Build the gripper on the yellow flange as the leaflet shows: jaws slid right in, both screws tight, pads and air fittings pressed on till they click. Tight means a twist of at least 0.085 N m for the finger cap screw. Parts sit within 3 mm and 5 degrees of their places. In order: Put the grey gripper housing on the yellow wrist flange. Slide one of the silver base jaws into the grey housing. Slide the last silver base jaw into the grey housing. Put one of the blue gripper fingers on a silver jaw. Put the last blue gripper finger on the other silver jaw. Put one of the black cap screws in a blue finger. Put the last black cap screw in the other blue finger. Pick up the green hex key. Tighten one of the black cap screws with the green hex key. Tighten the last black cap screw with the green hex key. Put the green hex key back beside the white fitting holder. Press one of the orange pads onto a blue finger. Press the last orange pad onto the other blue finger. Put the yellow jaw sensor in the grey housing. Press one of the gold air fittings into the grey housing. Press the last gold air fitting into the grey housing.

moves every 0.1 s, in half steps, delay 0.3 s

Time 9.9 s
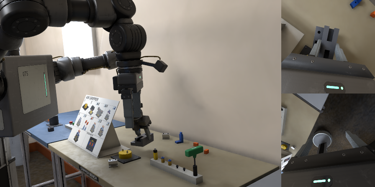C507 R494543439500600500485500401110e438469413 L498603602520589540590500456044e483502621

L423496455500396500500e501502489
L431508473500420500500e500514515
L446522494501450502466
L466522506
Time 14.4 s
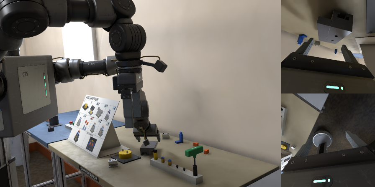C507 R493543439500600500485500401110e438470413 L505610610516568571402501521092e487511590

L500518500
L499506498
hold
hold
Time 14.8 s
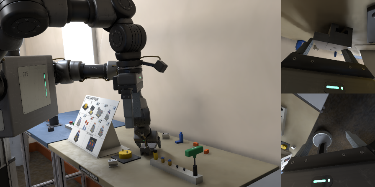C507 R494543439500600500485500401110e438470413 L505618611515568572402499521092e487518588

L500500500500500500460
L500500500500500500460
L500500500500500500460
L498500501500500500460
L498500501500500500460
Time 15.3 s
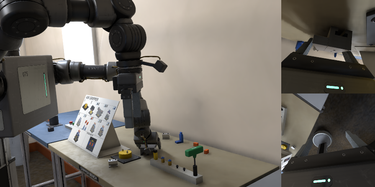C507 R493543439500600500485500401110e438470413 L505619610515568572402500521092e487519588

L500500500500500500490
L500500500500500500490
L500500500500500500490
hold
hold
